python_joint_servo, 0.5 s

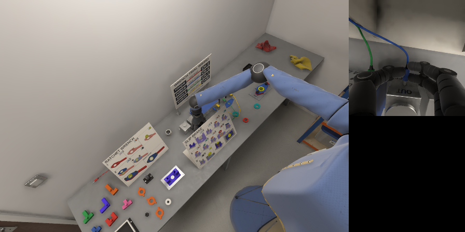R joints 84 -3 -119 67 -63 8 55, 786 159 841, -5 -1 -100, -31 95 1, 3, tips 0 -15 158, 15 10 160, -15 12 160. Torso joints 869. Base. Camera 139 513 2245, 51 -14 -85, -47 -87 -14
arm.servo_j([1.475, -0.054, -2.080, 1.175, -1.094, 0.141, 0.962])
arm.gripper.move(0.003)
arm.move_thumb(0.000, -0.015, 0.158)
arm.move_index(0.015, 0.010, 0.160)
arm.move_middle(-0.015, 0.012, 0.160)
torso.move(0.869)
base.move(0.000, 0.000, 0.000)

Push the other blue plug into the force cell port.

arm.servo_j([1.486, -0.050, -2.100, 1.194, -1.035, 0.080, 0.955])
arm.gripper.move(0.000)
arm.move_thumb(0.000, 0.003, 0.147)
arm.move_index(0.015, -0.004, 0.151)
arm.move_middle(-0.015, -0.003, 0.152)
torso.move(0.871)
